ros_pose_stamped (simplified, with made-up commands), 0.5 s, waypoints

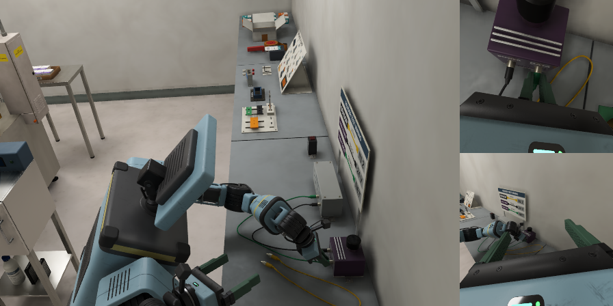R 330 -339 432, 86 50 -7, 50 -82 29, 110. L 643 -53 56, 53 -9 -84, -17 -99 0, 13. Base. Camera 301 -937 1163, 5 82 -57, 99 -12 -9
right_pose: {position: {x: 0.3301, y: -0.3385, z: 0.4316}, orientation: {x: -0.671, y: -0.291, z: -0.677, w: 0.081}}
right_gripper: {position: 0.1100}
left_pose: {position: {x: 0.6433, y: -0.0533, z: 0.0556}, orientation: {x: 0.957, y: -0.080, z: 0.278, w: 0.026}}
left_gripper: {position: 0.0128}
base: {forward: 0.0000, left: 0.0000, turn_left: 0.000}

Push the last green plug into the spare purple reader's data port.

right_pose: {position: {x: 0.3298, y: -0.3385, z: 0.4317}, orientation: {x: -0.671, y: -0.292, z: -0.677, w: 0.081}}
left_pose: {position: {x: 0.6426, y: -0.0531, z: 0.0559}, orientation: {x: 0.956, y: -0.080, z: 0.280, w: 0.025}}
left_gripper: {position: 0.0318}
base: {forward: -0.0002, left: -0.0002, turn_left: 0.000}
